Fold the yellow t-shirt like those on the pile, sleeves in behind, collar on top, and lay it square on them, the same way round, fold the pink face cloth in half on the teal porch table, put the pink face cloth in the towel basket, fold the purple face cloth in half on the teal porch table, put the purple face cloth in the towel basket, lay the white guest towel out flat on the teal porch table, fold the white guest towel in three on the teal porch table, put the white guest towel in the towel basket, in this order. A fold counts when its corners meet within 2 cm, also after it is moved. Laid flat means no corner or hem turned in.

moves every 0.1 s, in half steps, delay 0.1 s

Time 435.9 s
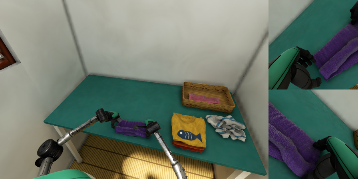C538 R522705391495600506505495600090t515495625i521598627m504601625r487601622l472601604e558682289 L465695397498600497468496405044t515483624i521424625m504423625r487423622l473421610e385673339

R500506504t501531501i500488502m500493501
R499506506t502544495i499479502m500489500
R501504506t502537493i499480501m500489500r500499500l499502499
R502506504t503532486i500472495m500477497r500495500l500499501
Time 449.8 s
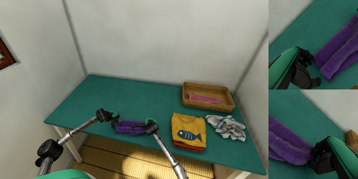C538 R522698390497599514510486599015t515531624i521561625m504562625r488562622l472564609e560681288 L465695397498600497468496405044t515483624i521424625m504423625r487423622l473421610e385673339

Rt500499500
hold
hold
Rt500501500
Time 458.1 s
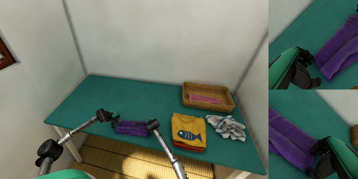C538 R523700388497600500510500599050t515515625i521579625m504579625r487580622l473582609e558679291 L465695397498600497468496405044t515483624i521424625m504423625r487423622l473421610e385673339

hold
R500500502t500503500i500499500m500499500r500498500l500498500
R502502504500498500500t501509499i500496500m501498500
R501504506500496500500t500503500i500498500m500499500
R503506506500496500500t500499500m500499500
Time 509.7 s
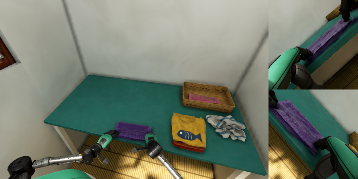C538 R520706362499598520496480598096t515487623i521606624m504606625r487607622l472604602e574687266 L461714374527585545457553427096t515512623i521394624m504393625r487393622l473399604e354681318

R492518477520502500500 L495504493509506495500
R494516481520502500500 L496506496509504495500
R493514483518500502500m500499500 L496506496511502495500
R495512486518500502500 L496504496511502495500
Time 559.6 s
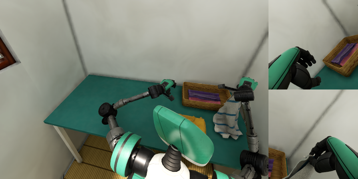C538 R661627408542576549550436558000t517546621i521562626m504558625r488553622l473556609e645674320 L565648430539582542444557440039t515480624i521426625m504426625r488425622l472423609e457662397

R498490498 L498490498
R498478498502498500500e492486499 L498480498500500498500e502494496
R498470496e488476497 L498470498e505488492
R497460494e485466493 L496462496502500500500e503476490
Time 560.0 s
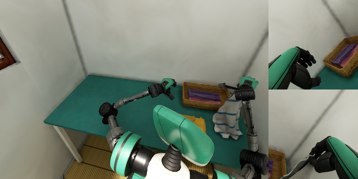C538 R661622408541576550549435558000t517546621i521562626m504558625r488553622l473556609e643670320 L565642430540582542445558440039t515480624i521426625m504426625r488425622l472423609e457660397

R496460496e483462492 L496460496e503470488
R498452498500500498500e483452492 L498452498e503462486
R500446498e482448494 L500448498e505460488
R500448500e482448496 L500448500e507462489
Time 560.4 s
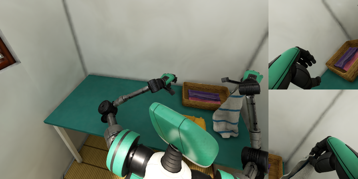C538 R660612407542576550549435558000t517546621i521562626m504558625r488553622l473556609e640660319 L565633429539582542444558440039t515480624i521426625m504426625r488425622l472423609e459652394

R500452500e484450495 L500452500e503460488
R498460500e487456491 L500460500500500498500e499462486
R498460500e487458491 L500462500e499464486
R500458500e487454491 L500458500e501462488
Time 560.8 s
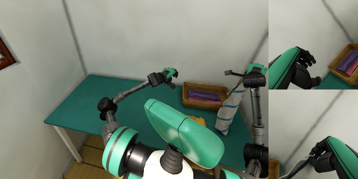C538 R660603407542576550549435558000t517546621i521562626m504558625r488553622l473556609e636650317 L565623429540581542445558440039t515480624i521426625m504426625r488425622l472423609e459644392

R500456500e487454493 L500458500e503460488
R500460500e487456493 L500460498e501462488
R500460500e487456493 L500458500e503460488
R500458500502500500500e489456491 L500460500e501460488
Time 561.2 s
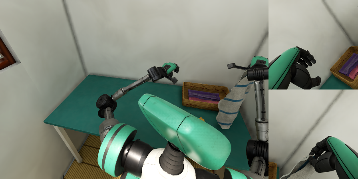C538 R660594407542576550549435558000t517546621i521562626m504558625r488553622l473556609e633640316 L565614429540581543445558441039t515480624i521426625m504426625r488425622l472423609e460635389

R500458500e489454493 L500460500e503460490
R500460498e489456493 L500460500e503462490
R500458500e488452495 L500458500e503462490
R500460500e488454495 L500458500e503460490
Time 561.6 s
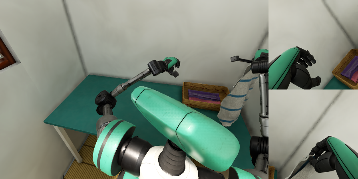C538 R660585407542576550549435558000t517546621i521562626m504558625r488553622l473556609e631630314 L565605429540581542445558441039t515480624i521426625m504426625r488425622l472423609e460627387

R500458500e488452497 L500458500e503460490
R500456500500500500500e488452497 L500458500e505460490
R500456500e488452497 L500458500e505460492
R500462500e490456495 L500460500e503462492
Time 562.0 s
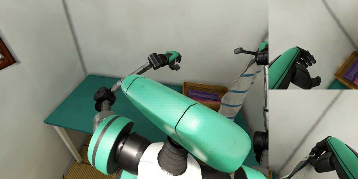C538 R661576407542576550549435558000t517546621i521562626m504558625r488553622l473556609e629620313 L565596430540581542445558441039t515480624i521426625m504426625r488425622l472423609e461618385

R500462500e490456495 L500462500500500502500e503462492
R500458500e490452497 L500458500e505462492
R500456500e490452499 L500456500e505460492
R500458500e490452499 L500458502e505462492
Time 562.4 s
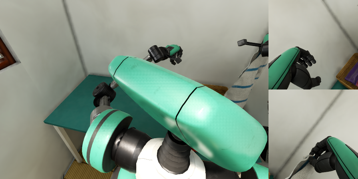C538 R661566408542576550549435558000t517546621i521562626m504558625r488553622l473556609e626610313 L565586430539582542444558440039t515480624i521426625m504426625r488425622l472423609e462609383

R500458500e490452499 L500458502e505462492
R500456502498500500500e490452499 L500456500e505462492
R500458502e490452501 L500458500e507464495
R500460500e492458501 L500462500e507468495
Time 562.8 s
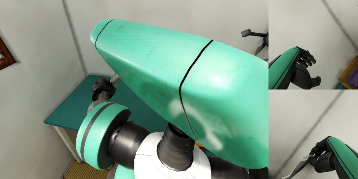C538 R661558408541576549549435559000t517546621i521562626m504558625r488553622l473556609e624600312 L565578430539582542444558441039t515480624i521426625m504426625r488425622l472423609e463601382

R502468500e492466499 L500468500e505472494
R502474500e492472497 L500474500e503476494
R500482500e492482499 L500484500498500500500e504484496
L500492500e508502497
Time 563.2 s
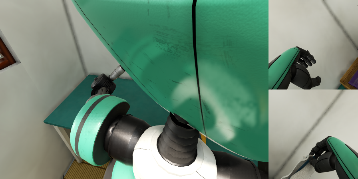C538 R661552408542576550549435558000t517546621i521562626m504558625r488553622l473556609e623594312 L565572430539582542444558440039t515480624i521426625m504426625r488425622l472423609e464596381

hold
hold
L500496500
hold
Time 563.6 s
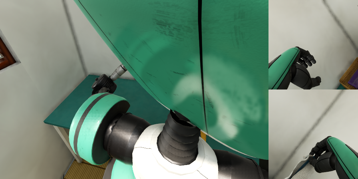C538 R661553408542576549549436559000t517546621i521562626m504558625r488553622l473556609e623594312 L565573430539582542444557440039t515480624i521426625m504426625r488425622l472423609e465597380

hold
hold
hold
L500498500
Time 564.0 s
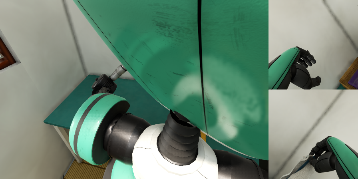C538 R661552408542576549549435558000t517546621i521562626m504558625r488553622l473556609e623594312 L565572430539582542444557440039t515480624i521426625m504426625r488425622l472423609e465597380

hold
hold
hold
hold
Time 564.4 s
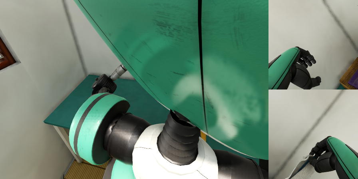C538 R661552408542576549549435558000t517546621i521562626m504558625r488553622l473556609e623594312 L565573430539582542444557440039t515480624i521426625m504426625r488425622l472423609e465597380

hold
hold
hold
hold
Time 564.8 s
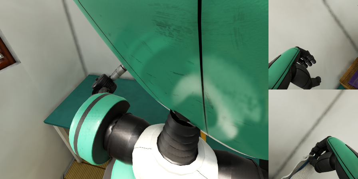C538 R661552408542576549549435558000t517546621i521562626m504558625r488553622l473556609e623594312 L565573430539582542444557440039t515480624i521426625m504426625r488425622l472423609e465597380

hold
hold
hold
hold
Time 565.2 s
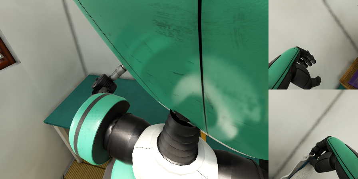C538 R661552408542576549549435558000t517546621i521562626m504558625r488553622l473556609e623594312 L565572430539582542444557440039t515480624i521426625m504426625r488425622l472423609e465597380

hold
hold
hold
hold
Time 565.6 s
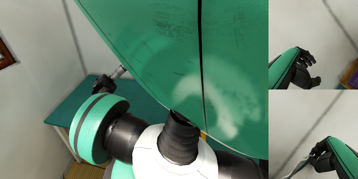C538 R661552408542576549549435558000t517546621i521562626m504558625r488553622l473556609e623594312 L565572430539582542444557440039t515480624i521426625m504426625r488425622l472423609e465597380

hold
hold
hold
hold
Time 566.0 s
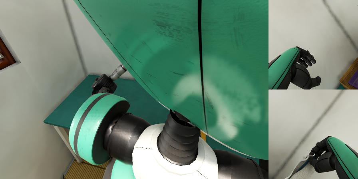C538 R661552408542576549549435558000t517546621i521562626m504558625r488553622l473556609e623594312 L565572430539582542444557440039t515480624i521426625m504426625r488425622l472423609e465597380

hold
hold
hold
hold
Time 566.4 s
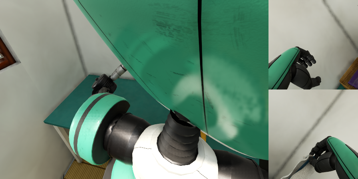C538 R661552408542576549549435558000t517546621i521562626m504558625r488553622l473556609e623594312 L565572430539582542444557440039t515480624i521426625m504426625r488425622l472423609e465597380

hold
hold
hold
hold
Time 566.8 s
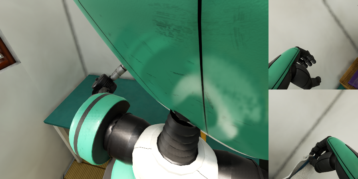C538 R661552408542576549549435558000t517546621i521562626m504558625r488553622l473556609e623594312 L565572430539582542444557440039t515480624i521426625m504426625r488425622l472423609e465597380

hold
hold
hold
hold
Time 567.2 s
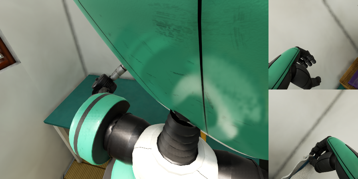C538 R661552408542576549549435558000t517546621i521562626m504558625r488553622l473556609e623594312 L565572430539582542444557440039t515480624i521426625m504426625r488425622l472423609e465597380

hold
hold
hold
hold
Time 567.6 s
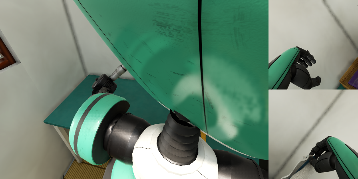C538 R661552408542576549549435558000t517546621i521562626m504558625r488553622l473556609e623594312 L565572430539582542444557440039t515480624i521426625m504426625r488425622l472423609e465597380

hold
hold
hold
hold
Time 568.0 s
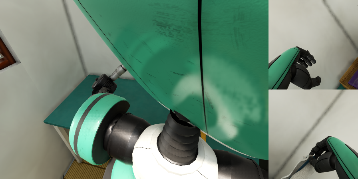C538 R661552408542576549549435558000t517546621i521562626m504558625r488553622l473556609e623594312 L565572430539582542444557440039t515480624i521426625m504426625r488425622l472423609e465597380

hold
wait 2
R500498500
R500492500 L494500501t500506500i500494500m500494500r500494500l500494500
R498484500 L486500503t500510500i500490500m500490500r500490500l501493500
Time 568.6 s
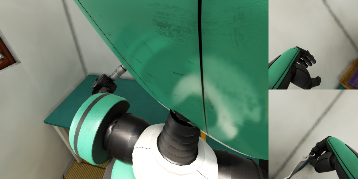C538 R661552408542576549549435558000t517546621i521562626m504558625r488553622l473556609e623593312 L565572430539582542444557440042t515481624i521425625m504424625r488424622l472422609e465597380

R498476500 L479498506i500491500
R498470500 L475500508l500496500
R496460500 L475502508l500496500
R494456499 L479502506t501502500i500499500m500499500r500499500
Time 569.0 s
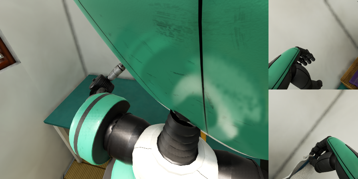C538 R661546408541576549549436559000t517546621i521562626m504558625r488553622l473556609e622588314 L560573432539582542444557440059t514490624i521416625m504416625r488416622l473414609e461598380

R492458501 L486504505498500498500t501506500i500495500m500495500r500495500l500494499
R490464503 L492506501496498496500i500495500r500495500
R492478501 L496506502491498487500t500504500
R492490501 L498502502484498478500
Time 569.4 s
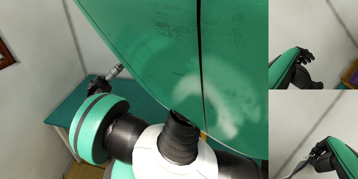C538 R659538409541576549549436559000t517546621i521562626m504558625r488553622l473556609e620582316 L558574433545581538449558437069t515495624i521411625m504411625r487411622l472408608e459599379

R492498503 L500502502480496474500
R489498505 L502502502480496474500
R486498505 L504504502482498476500
R482496504e502492500 L506502503482498476500
